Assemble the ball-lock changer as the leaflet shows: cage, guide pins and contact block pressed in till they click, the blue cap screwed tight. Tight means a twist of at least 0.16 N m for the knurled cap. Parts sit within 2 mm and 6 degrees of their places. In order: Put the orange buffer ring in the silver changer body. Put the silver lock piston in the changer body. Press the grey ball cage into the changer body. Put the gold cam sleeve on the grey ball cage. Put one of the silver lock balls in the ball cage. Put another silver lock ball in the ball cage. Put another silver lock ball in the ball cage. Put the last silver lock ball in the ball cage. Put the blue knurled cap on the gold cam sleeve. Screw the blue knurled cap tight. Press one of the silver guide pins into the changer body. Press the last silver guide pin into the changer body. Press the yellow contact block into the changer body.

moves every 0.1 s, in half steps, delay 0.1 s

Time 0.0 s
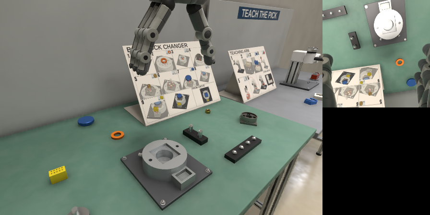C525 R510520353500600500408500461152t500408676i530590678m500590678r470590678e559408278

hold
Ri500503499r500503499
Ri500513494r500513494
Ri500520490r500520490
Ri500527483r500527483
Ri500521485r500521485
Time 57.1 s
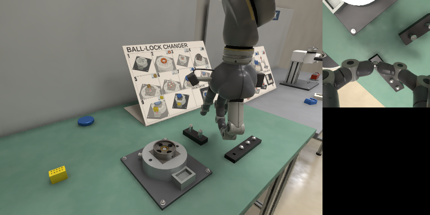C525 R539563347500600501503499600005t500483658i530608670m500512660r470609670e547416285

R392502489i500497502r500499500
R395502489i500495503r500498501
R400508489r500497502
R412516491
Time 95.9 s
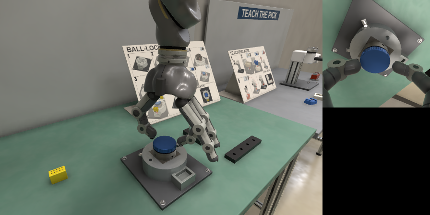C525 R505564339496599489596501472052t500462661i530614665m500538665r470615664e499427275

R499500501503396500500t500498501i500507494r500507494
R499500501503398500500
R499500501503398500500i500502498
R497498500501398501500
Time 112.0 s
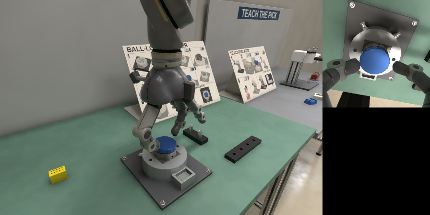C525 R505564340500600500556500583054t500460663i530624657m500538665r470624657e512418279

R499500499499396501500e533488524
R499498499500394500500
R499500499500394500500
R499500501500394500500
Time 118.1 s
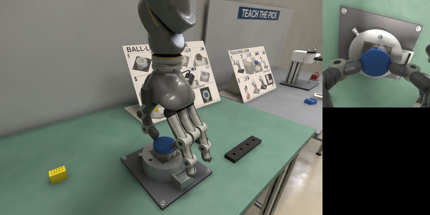C525 R504566339500600500572500431045t500463660i530595677m500532661r470595676e491433264

hold
Rt500510496m500485494
Rt500500501m500499500
Rt500498502m500501500
Rt500497504m500503500
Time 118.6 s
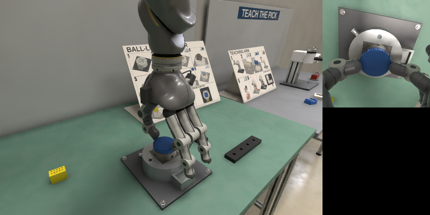C525 R505566339500600500571500430045t500463660i530595677m500532661r470595676e491433264

Rt500496506m500504501
hold
hold
Rm500501500
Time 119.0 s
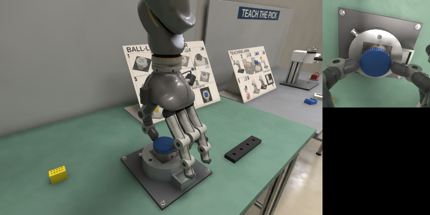C525 R505566339500600500571500429053t500459667i530595677m500535662r470595676e490434264

Rt500502497i500513493m500503503r500513493
Rt500502496i500517491r500517491
Ri500517490r500517490
Rt500501497i500511492m500500501r500512492
Ri500505496
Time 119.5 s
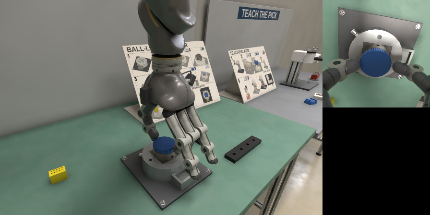C525 R505566339500600500571500429055t500460664i530612668m500538665r470610668e490434264

R504494504500498500500t500508494i500512490m500491495r500511491
R508482512500492500500t500511495m500488495
R516480527499478499500m500489496
R525486544499462499500
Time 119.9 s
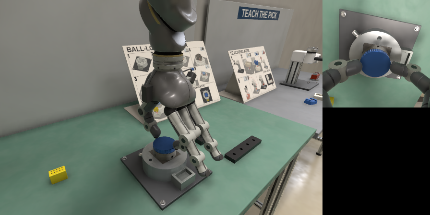C525 R505564340500600500573500431041t500466659i530619662m500531661r470622659e492432265

R532494555499450499500t500503500m500495500
R534498555499442499500t500505501m500495500
R533498553499440499500m500495500
R531498552500442500500
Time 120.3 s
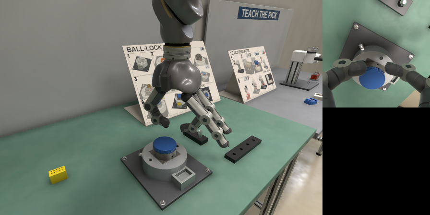C525 R512563351501600499592498462028t500472658i530622659m500524660r470624657e497430277

R530500551501442499500t500503500
R530500548501440499500t500500499m500497499r500500501
R531504549501440499500t500503497i500499501m500492496r500496503
R531508552501442499500t500500499i500502498m500498499r500500501
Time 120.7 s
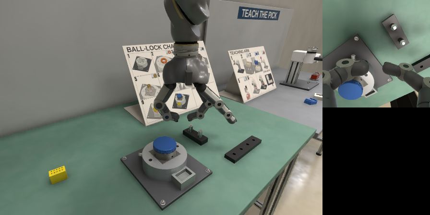C525 R519563362503600500600497508020t500476658i530623659m500520660r470625657e504428289

R530518551501444499500t500504499i500499500m500495498r500496503
R528528544501448499500t500501501i500503497m500504502r500503498
R522536533501458499500i500505496m500504502
R511536518501474499500i500503497
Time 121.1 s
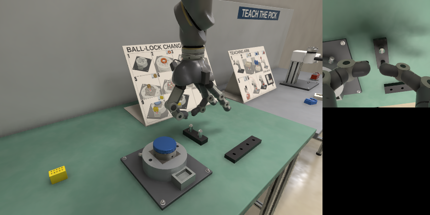C525 R525567373504600502587496550014t500478657i530619662m500515658r470622659e511430301

R503526505503486500500i500504496
R500512500i500502498e496506502
hold
R499498499500500500500
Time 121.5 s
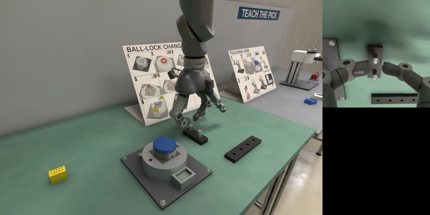C525 R527573376504600503579495561018t500478657i530624657m500519660r470625657e512433305

hold
R500500500
R500508500
R500520500
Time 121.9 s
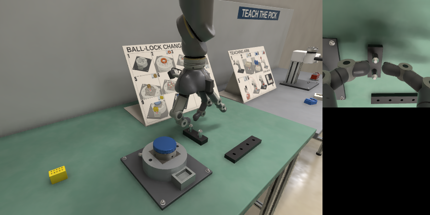C525 R527572375504600503579495561018t500478657i530625657m500520660r470625657e511433305

R501526501
R503524500
R501518499
R500510500
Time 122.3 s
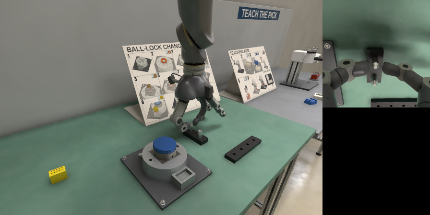C525 R527577376504600503579495561018t500478657i530625657m500520660r470625657e511436307

R500504500
hold
hold
hold
Rt500505500m500495500
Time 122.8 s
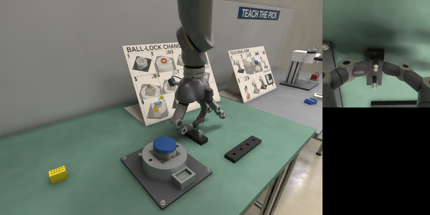C525 R527579375504600503579495561018t500478657i530625657m500520660r470625657e511437308

hold
Rm500495500
Rt500504500m500495500
Rt500501499i500499501m500495498r500499501
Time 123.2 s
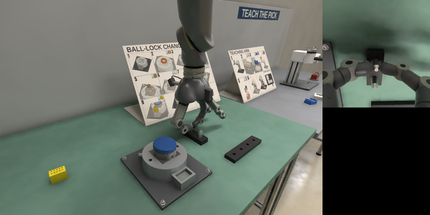C525 R527579375504600503579495561010t500482658i530625657m500515660r470625657e511437308

Rt500507495i500493506m500486491r500496504
Rt500513491m500478484r500492507
Rt500514491i500492506m500477484r500491507
Rt500515492i500492506m500476486r500492507
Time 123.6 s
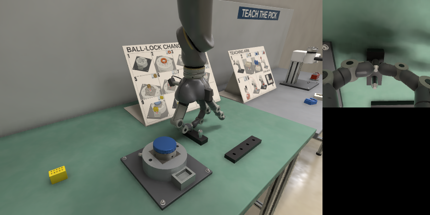C525 R527579375504600503579495561007t500483656i530619662m500513658r470620661e511437308

Ri500492506r500492506
R500490500i500492505r500492505
R500472500500498500500i500492505m500476485r500492505
R497450497500486500500i500492505r500493504
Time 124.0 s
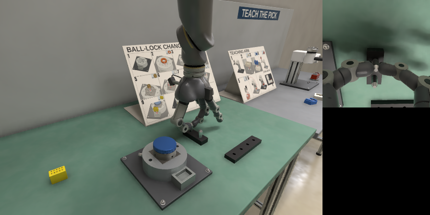C525 R527577375504600503579495562006t500483657i530609669m500513659r470609669e511436308

R495428493500472500500i500492505r500493504
R488418481500458500500i500492505r500493504
R475420465500446500500
R463436451499440499500
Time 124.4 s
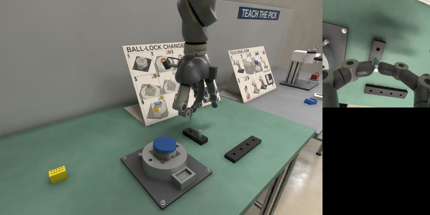C525 R525561372503600505560495580006t500483657i530600674m500513659r470601674e516426300

R454460440499440499500i500499500r500497501
R451480435499440499500
R449494431499438499500
R449498431497438500500i500498501r500497501
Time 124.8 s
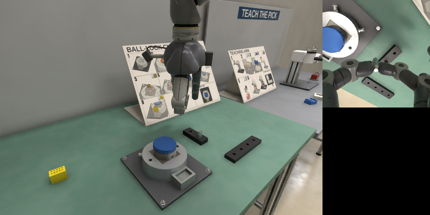C525 R515553359501600506517494598006t500483657i530598675m500513659r470597675e523414288

R449500431497440500500
R448504429497440500500
R446512425500438500500
R451528432500444500500
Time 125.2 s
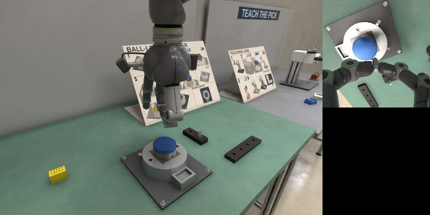C525 R503554343499600505470495595006t500483657i530596676m500513659r470595676e527410281

R461548447497454500500
R475554467497466500500
R488546487499480501500
R498530496500490503500
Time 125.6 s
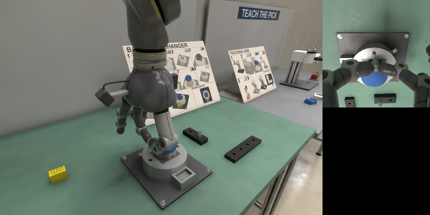C525 R495564333498600504441496580006t500483657i530596676m500513659r470595676e523412282

R501514499
hold
R500498500
hold
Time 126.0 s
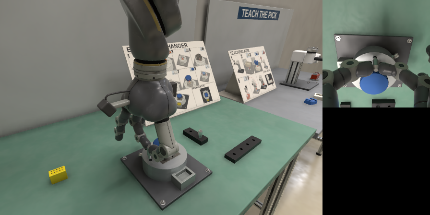C525 R495567332497600504439495579006t500483657i530596676m500513659r470595676e522413285

R501500501
R503504500
R503508500
R500506500
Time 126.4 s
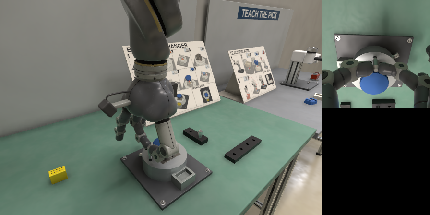C525 R496568333497600504439495579006t500483657i530596676m500513659r470595676e522414285

R500506500
R500508500
R500506500
R500502500
